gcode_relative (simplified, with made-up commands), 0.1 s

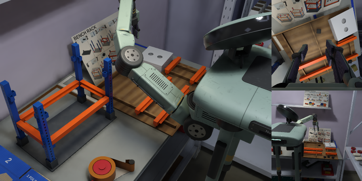R 759 -295 299, 6 -19 -98, -36 -92 15, 49. Base. Camera -10 823 1043, 42 -65 -63, -83 -56 2

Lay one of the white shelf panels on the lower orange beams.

M100 (base) -0.9 -15.2 0.0
